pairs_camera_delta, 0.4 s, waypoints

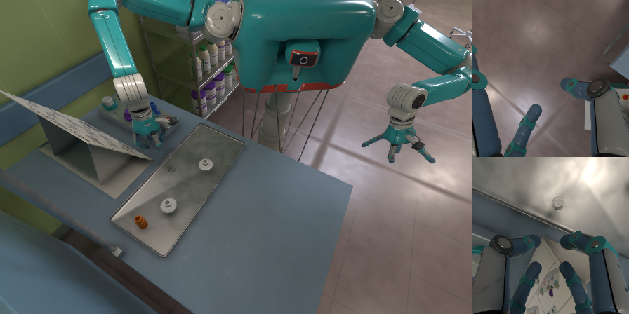R -275 -49 752, -2 60 80, -76 51 -40, 36, tips 0 -25 123, 24 0 123, 0 25 123, -25 0 123. L 532 -7 753, 28 74 61, -66 61 -43, 36, tips 0 25 124, 96 0 108, 0 -24 123, -96 0 108. Base. Camera 1578, 3 -59 -81

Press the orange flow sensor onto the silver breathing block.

R: position x=-4 y=+124 z=-90 rotation rx=+0.2 ry=-11.0 rz=-14.6 grip=+1 thumb thumb_x=+0 thumb_y=+0 thumb_z=+0 index index_x=+0 index_y=+0 index_z=+0 middle middle_x=+0 middle_y=+0 middle_z=+0 ring ring_x=+0 ring_y=+0 ring_z=+0 | L: position x=+0 y=+0 z=+0 rotation rx=+0.1 ry=+0.0 rz=+0.0 grip=+1 index index_x=-1 index_y=+0 index_z=+0 middle middle_x=+0 middle_y=-1 middle_z=+0 | base forward=+0 left=+0 turn_left=+0.0
